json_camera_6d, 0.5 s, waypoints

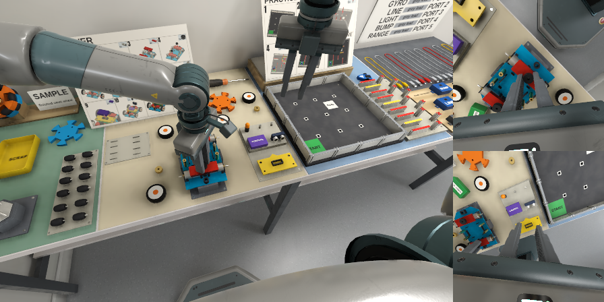R 169 -152 544, 0 60 80, 97 19 -14, 32. L -67 38 602, 0 59 80, -38 74 -55, 22. Base. Camera 589, 0 -60 -80
{"right": {"position": [0.169, -0.152, 0.544], "rotation": [0.238, -0.780, 0.579, 0.971, 0.191, -0.142], "gripper": 0.032}, "left": {"position": [-0.067, 0.038, 0.602], "rotation": [0.924, 0.306, -0.227, -0.381, 0.744, -0.549], "gripper": 0.022}, "base": [0.000, 0.000, 0.000]}

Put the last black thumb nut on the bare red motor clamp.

{"right": {"position": [0.169, -0.152, 0.544], "rotation": [0.238, -0.780, 0.579, 0.971, 0.190, -0.143], "gripper": 0.032}, "left": {"position": [-0.067, 0.039, 0.602], "rotation": [-0.088, 0.802, -0.591, -0.996, -0.074, 0.048], "gripper": 0.017}, "base": [0.000, 0.000, 0.000]}
